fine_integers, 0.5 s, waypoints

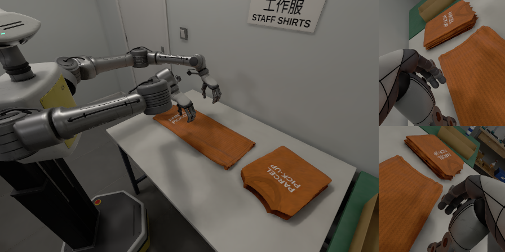R 623 121 206, 5 3 -100, 58 -82 1, 61, tips 12 12 134, 25 90 135, 6 90 135, -11 90 132. L 798 264 204, -1 0 -100, -57 82 0, 62, tips 12 -12 134, 25 -90 135, 7 -90 135, -11 -90 132. Base. Camera 467 -680 792, 16 76 -63, 97 -22 -2
62312,12108,20615,-29814,-9492,-884,6142,1228,1220,13409,2456,8985,13516,631,8979,13543,-1118,8967,13166,79827,26354,20445,9368,-29909,-6,6169,1221,-1180,13408,2469,-8963,13549,693,-8974,13496,-1139,-9036,13167,0,0,0

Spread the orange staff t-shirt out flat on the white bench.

63370,15888,21274,-30033,-8553,-1016,6152,1194,1236,13407,2455,9002,13516,628,9010,13545,-1115,8983,13167,82082,27129,21117,8464,-30165,5,6198,1199,-1166,13405,2467,-8981,13549,690,-8989,13498,-1136,-9053,13168,-4,-4,-4
